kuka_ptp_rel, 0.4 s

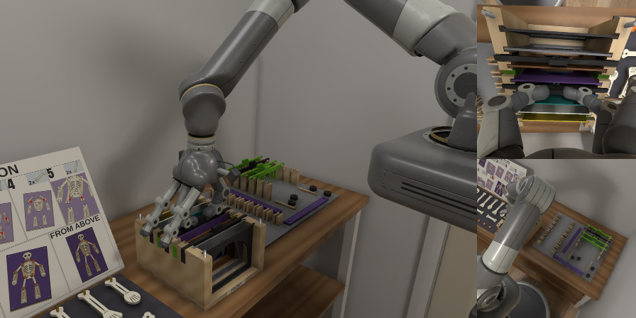R joints 2 54 46 112 -72 49 -30, 465 294 125, 0 1 -100, -14 99 1, 23, tips 0 -25 157, 30 126 156, 0 21 159, -30 126 155. Torso joints 884. Base. Camera -159 740 559, 70 -62 -35, -65 -76 4

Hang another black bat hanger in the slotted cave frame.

PTP_REL {A1 -0.31, A2 0.02, A3 -0.03, A4 -0.37, A5 0.24, A6 0.80, A7 -0.47}
GRIP(28.9)
SET_thumb({thumb_x 0.0, thumb_y -7.9, thumb_z 1.3})
SET_middle({middle_x 0.0, middle_y 11.9, middle_z 3.5})
